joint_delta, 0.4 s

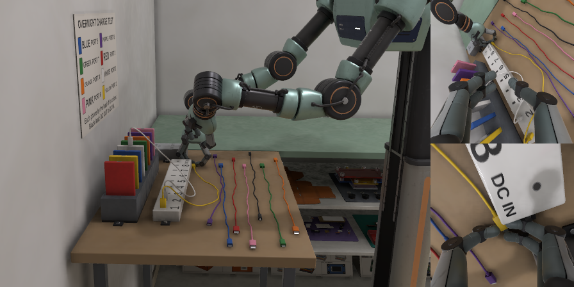R joints 35 -3 39 -2 -74 28, 575 -205 860, 0 0 -100, 91 -42 0, 6, tips 0 -12 130, 12 13 131, -12 9 131. L joints 27 5 72 51 -95 -49, 574 112 1047, 5 -72 -70, -58 55 -61, 20, tips 0 19 145, 12 -18 147, -12 -18 147. Torso joints 909. Base. Camera 640 1397 1398, -8 -96 -27, -100 8 1

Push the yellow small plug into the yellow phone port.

R503499492500502500494t500505496i500495497m500495498 Lt500500500i500500500m500500500 B500500500
